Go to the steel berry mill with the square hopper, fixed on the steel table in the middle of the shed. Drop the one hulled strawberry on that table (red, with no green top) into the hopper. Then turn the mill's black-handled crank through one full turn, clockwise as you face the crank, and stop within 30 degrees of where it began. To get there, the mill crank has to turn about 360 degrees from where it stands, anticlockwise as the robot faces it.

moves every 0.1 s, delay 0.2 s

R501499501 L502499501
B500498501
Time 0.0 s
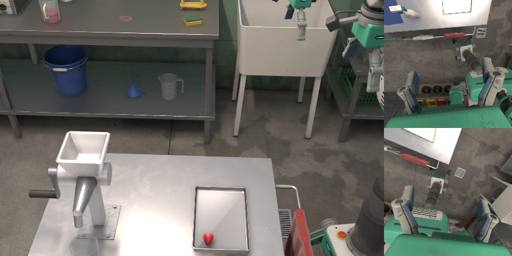C541 R576661552500600500490500600116e638628607 L590636453500600500490500600116e664624447

B501494505
B502487511
R501499505 B503480517
B504473521
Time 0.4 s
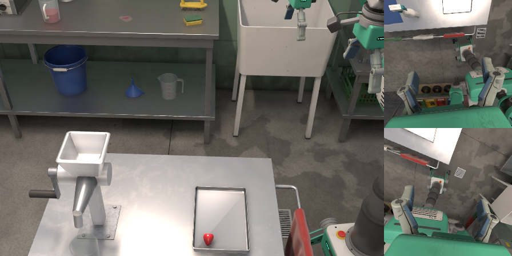C541 R575661551500600501489499599116e636628609 L591636452500600501489499599116e665624449

B505467526
L500497507 B505461531
B506457536
B508452540
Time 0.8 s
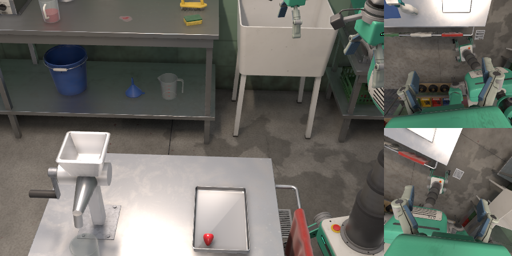C541 R570661557500600500481500598116e627628619 L594636460500600500481500598116e667624462

B509447544
B510443548
B511439551
B511436553
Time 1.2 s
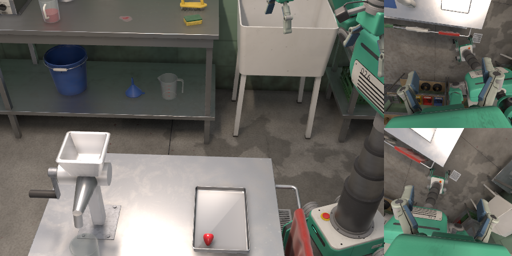C541 R562661563500600500468500595116e610628631 L598636469500600500468500595116e671624481

B511433555
B512431557
B512428558
B512427559
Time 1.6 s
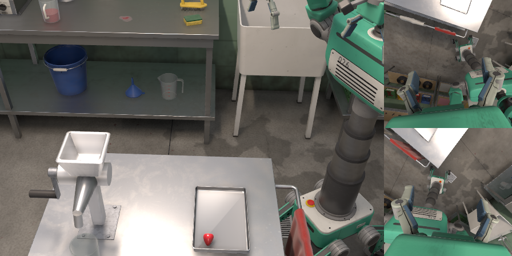C541 R552661568500600500453500588116e586628643 L603636482499600500453500588116e671624505

B513426559
B513427558
B513430558
B513433558
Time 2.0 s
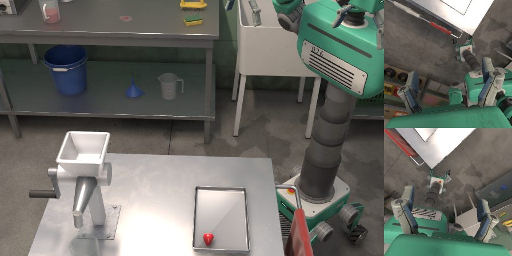C541 R534662575501600500438501579116e558628654 L599636499501600500438501579116e665624533

B513436556
B512438554
B511439551
B510441548
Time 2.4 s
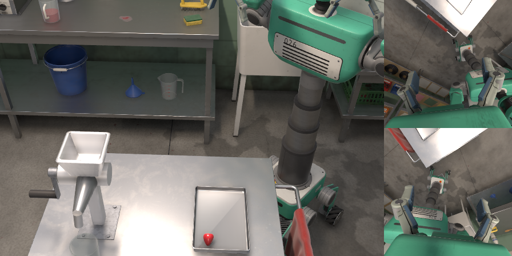C541 R522662574500600500424500565116e533628656 L601636511500600500424500565116e660624556

B509446544
B508451540
B506456535
B505462531
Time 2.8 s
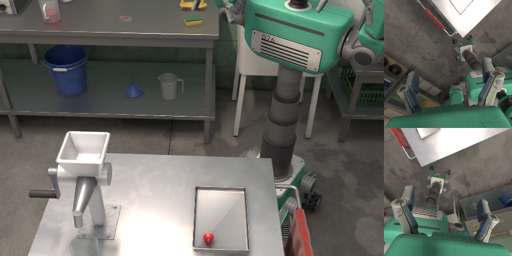C541 R512661574500600500417500556116e511628656 L597636522500600500417500556116e650624574

B505468527
B504475522
B503481516
B502487511
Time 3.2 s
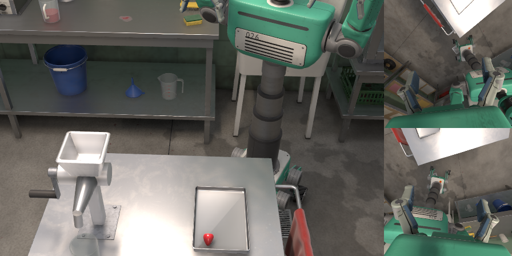C541 R506661573500600500413500549116e498628655 L595636528500600500413500549116e643624585

B501493505
B501496502
B503493503
B506486506
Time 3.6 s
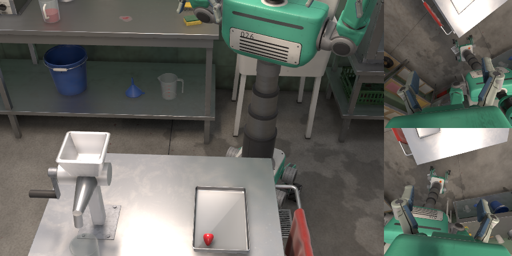C541 R505661572500600500412500547116e494628654 L595636529500600500412500547116e641624587

B510478509
B513470512
B516463515
B518458518
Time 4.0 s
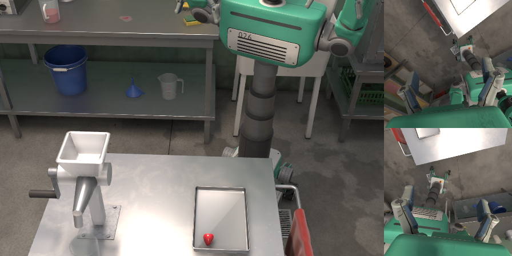C541 R498661570499600500410499544116e484628653 L589636529499600500410499544116e633624589

B521453520
B523449522
B526445524
B527442525
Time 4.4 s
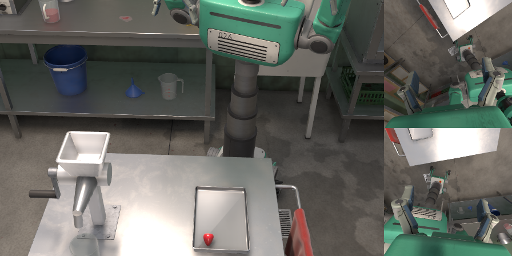C541 R481661568500600500408500539116e462628649 L574636532500600500408500539116e614624594

B528439526
B529437527
B530436527
B530435527
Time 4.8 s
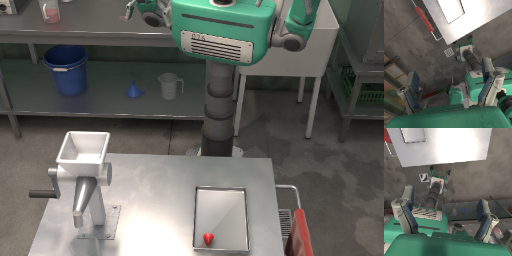C541 R457661560500600500405500531116e435628640 L553636533500600500405500531116e591624598

B529435527
B528438527
B527441526
B526443524
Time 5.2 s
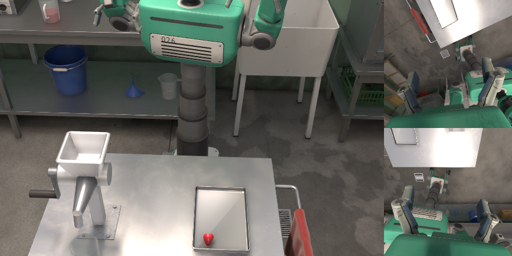C541 R437661552500600500403500524116e407628629 L535636532500600500403500524116e566624600

B524447522
B522452521
B520456519
B517462516
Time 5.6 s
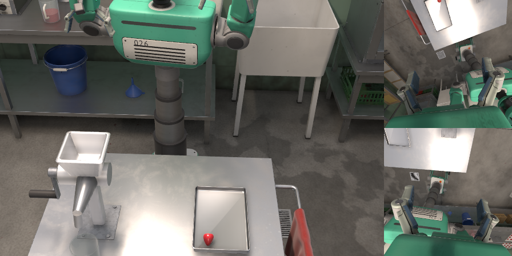C541 R419662543500600500402500517116e384628618 L518636530500600500402500517116e545624600

B514469513
B511475510
B508482508
B504490505
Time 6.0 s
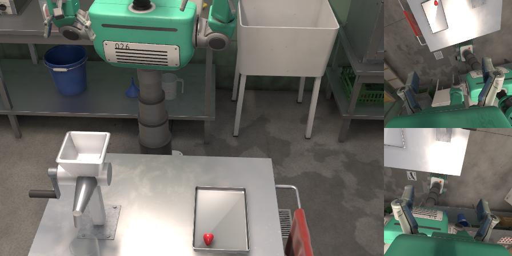C541 R408662538500600500401500513116e371628610 L507636528500600500401500513116e532624599

hold
hold
hold
hold
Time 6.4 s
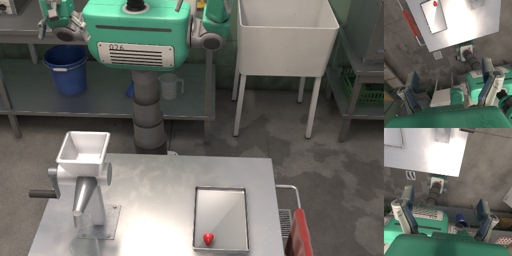C541 R408661537500600500401500512116e369628609 L507636528500600500401500512116e530624599

hold
hold
hold
hold
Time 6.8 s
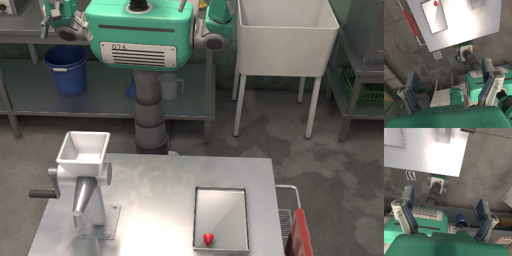C541 R408661536500600500401500512116e368628609 L508636528500600500401500512116e529624599

hold
hold
R498503500499498501500 L500503500500500500460
R495508499497495502500 L500509497499500500460
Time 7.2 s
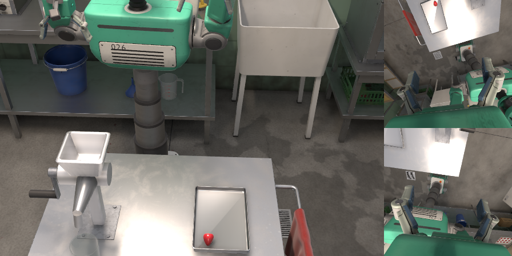C541 R408661537500600500401500512116e368628609 L507636528500600500401500512116e529624599

R492515497494491504500 L500516494498500500460
R490520495492488506500 L500523491498500500500
R488524494491487506500 L501532487497500500500
R487526493491486506500 L501539483496500501460
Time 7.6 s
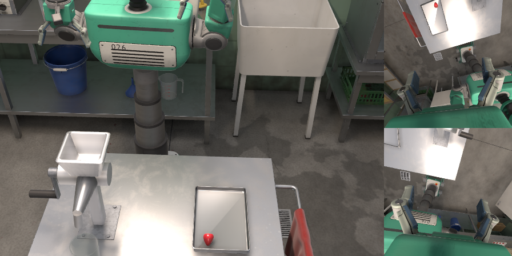C541 R405668535494600492400494500116e365627611 L507643525500600498401500512110e532624600

R487526493491486507500 L501543481496500501460
R488525493490486507500e486502503 L501544481496500500500
R488525493490485507500 L501544482496500500500
R487526493491485507500 L501544482496499501500
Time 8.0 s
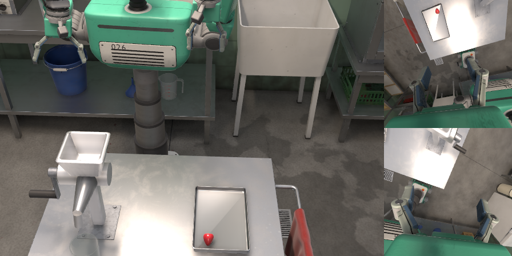C541 R400680531488596477403483481116e359627614 L508662517499600493401500512059e536625600

R487526493491486507500 L501544481496499501500e508507486
R488526493490486507500 L501544481495500500500e507508484
R488525493490486506500 L501544481495500500500
R488525493491486507500 L501544481496500501500
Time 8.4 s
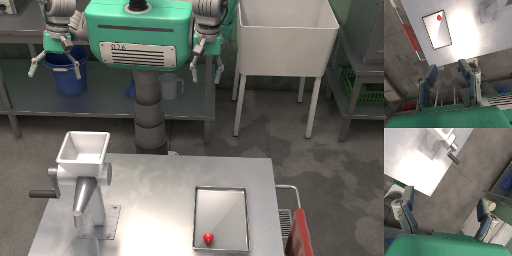C541 R394692527484591461412469464116e353627616 L509682508499599488401500512047e539627595

R487526493491485507500e491504498 L501544481496500501500
R488526493491485507500e491504498 L501544481496500500500
R488526493490486507500e495503497 L501544481496500500500
R488525493490486507500 L501544481495500500500
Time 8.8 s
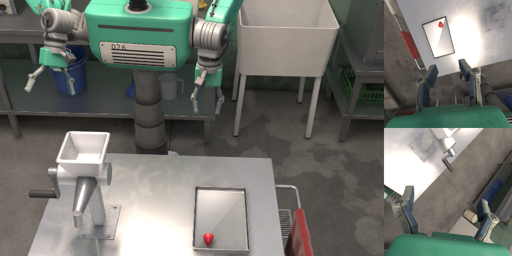C541 R389704523486583446426454451116e350628617 L509703499498598482401500512047e540632587

R488525494491486506500 L502544481495500500500
R488525494491485507500 L501544482496500501500
R488526493491485507500e492509487 L501544481496500501500
R489526493491486507500e478518481 L501544481495499500500
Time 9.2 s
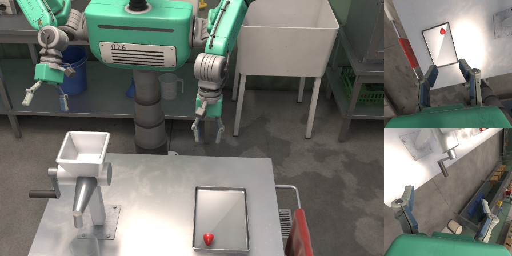C541 R384716520491573432443440444116e349629616 L510723490497597477401500512047e538638577

R489525493490486507500 L501544481495499500500
R488525493490485507500 L500543481496500500500
R488525493490485507500 L501543481496500500500
R488525493490485507500 L501543481496500500500
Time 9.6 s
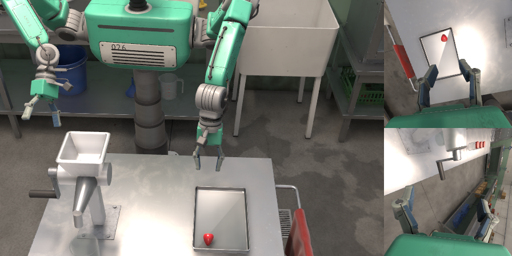C541 R379729516501561421465426442116e337639608 L511746480497596471401500511047e535647567

R489525493490485507500 L502543481495500501500
R491525494491485506500e456554491 L502540482496500501500e497533477
R493522495492487506500e447570498 L502531487497500500500e498529482
R494518495492489505500e445584506 L501522491497500500500
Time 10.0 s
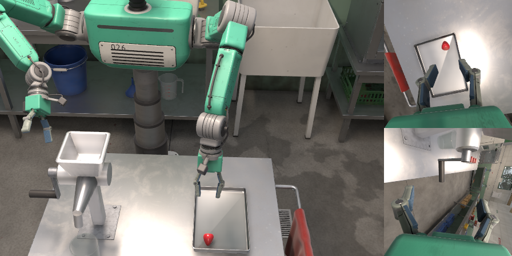C541 R375740513512552416483417447116e319658603 L511762472496594466401500511047e533660557

R492514496493491504500e455582512 L500516493
R491510498494493503500e471567513 L500512495498499500500
R494506499496495502500e484545510 L501508497
Re493522504
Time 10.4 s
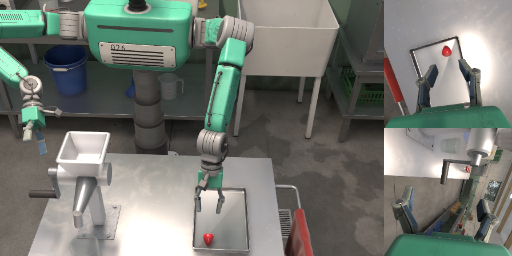C541 R372747511521545413496412453116e300690608 L511771468496593463401500511047e531667553

hold
hold
R502499501
L501499501
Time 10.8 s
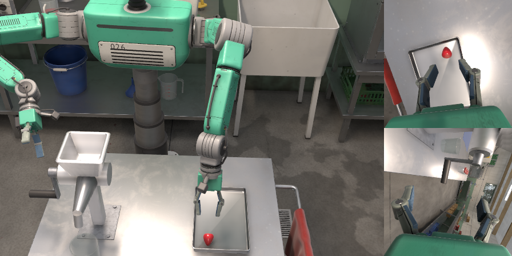C541 R371748511522544413498411454116e298696609 L511772468496593463401500510047e531667552

hold
R502497501 L501498502
R502496502 L501497502
hold
R501498501
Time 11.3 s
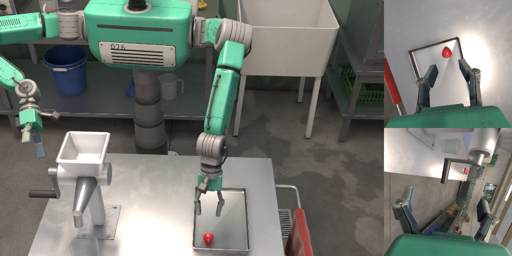C541 R371748511522544413497411454116e298696609 L511772468496593463401500510047e531667552

hold
L501499501
L502503500
L502508498
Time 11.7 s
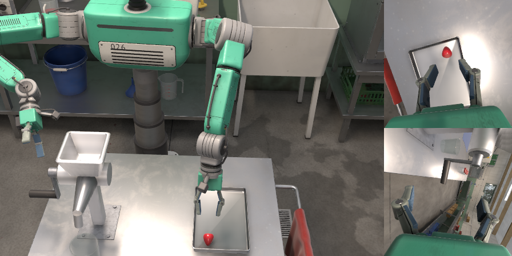C541 R371748511522544413497411454116e298696609 L511772468496593463401500510047e531667552

L502517494500501501500
L502525490
L502529489
L501527490499500500500
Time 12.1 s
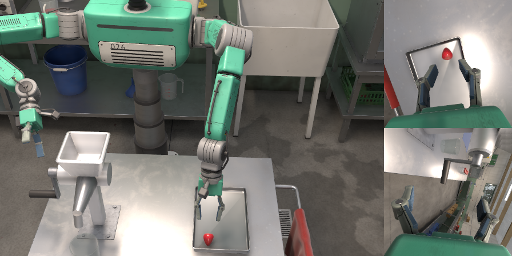C541 R371748511522544413497411454116e298696609 L512779465496593463401500511047e531674549

L501523493
L500518494
L500512495
L500507498
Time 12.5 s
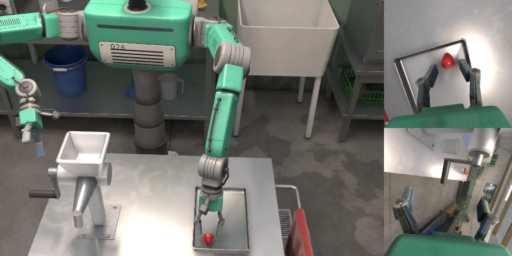C541 R371748511522544413497411454116e298696609 L512790461496593463401500511047e530685545

L500503500
hold
L501498501
L501498501500500500482
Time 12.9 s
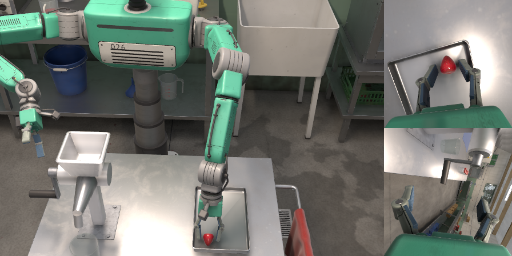C541 R371748511522544413497411454116e298696609 L512793460496593463401500511047e529688544

hold
hold
hold
hold
hold
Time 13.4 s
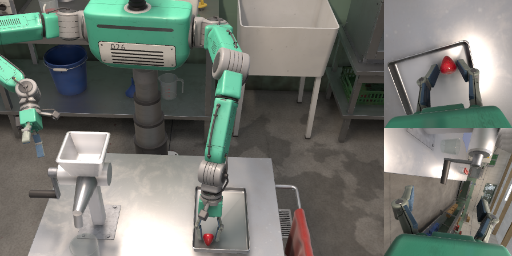C541 R371748511522544413497411454116e298696609 L512793460496593463401500511032e529688544

hold
hold
L501493502
L502486504
L503475506
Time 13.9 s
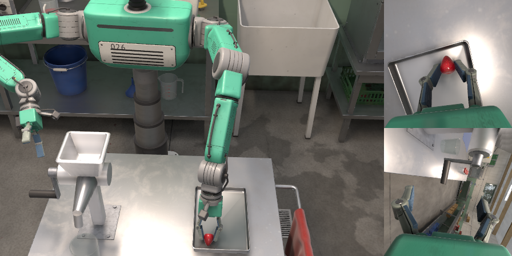C541 R371748511522544413497411454116e298696609 L512793460496593463401500511030e530687545

L502467508500501500500
L497460508499502500500
L490458508498503501500
L480457507498505501500e501476511
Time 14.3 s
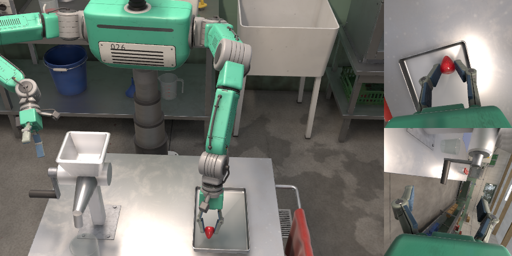C541 R371748511522544413497411454116e298696609 L512782462495593462401500512030e531676548

L472457506498507501500
L469457505497507501500
L468457505496507501500
L467458506497507502500
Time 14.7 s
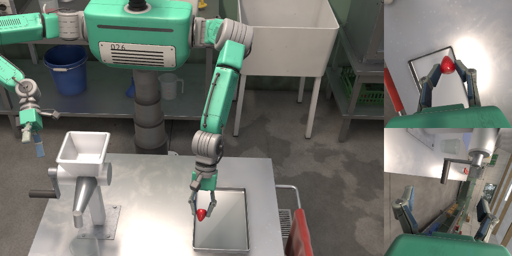C541 R371748511522544413497411454116e298696609 L502763465491591459402499520030e530663554

L468457506497507502500
L468458505497508501500
L468458505497508501500
L468457505496507502500
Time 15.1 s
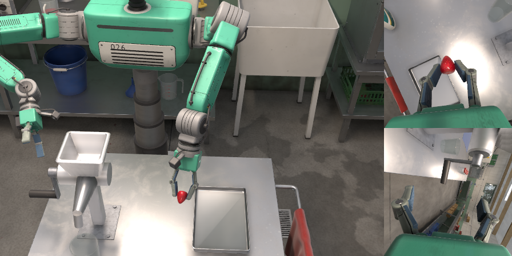C541 R371748511522544413497411454116e298696609 L488745467485588456405499531030e527654560

L469457506496507502500
L468457506497507502500
L469458506497507501500
L468458505496508501500e494497503
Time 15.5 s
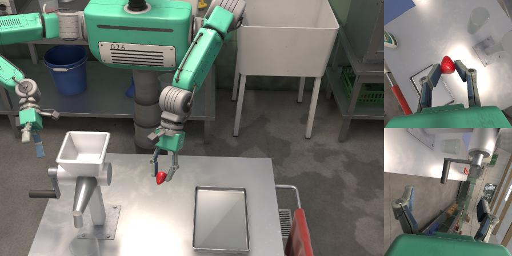C541 R371748511522544413497411454116e298696609 L473727469478586453409499541030e524648564

L467458505496508502500
L466463506497506502500
L463470508498505501500
L458480509
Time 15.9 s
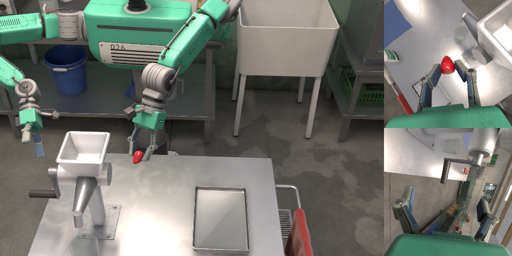C541 R371748511522544413497411454116e298696609 L459710471471583452414500551030e520645567

L454488510499501501500
L454497510
L457504510
L465512509
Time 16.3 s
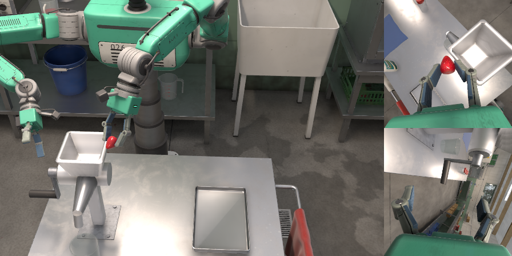C541 R371748511522544413497411454116e298696609 L439702475469582452416500554030e506646568

L474517507
L484520505
L491520504500500500518
L496515503
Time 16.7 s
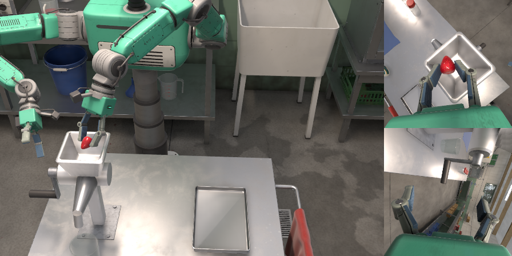C541 R371748511522544413497411454116e298696609 L424710478469582452416500554030e496650568

L499508501
L501503501
L502500502
L502499502
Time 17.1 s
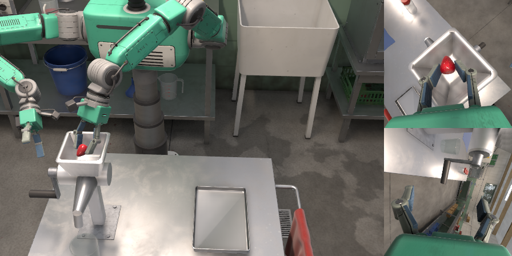C541 R371748511522544413497411454116e298696609 L422715478469582452416500554042e494651567

hold
hold
hold
hold
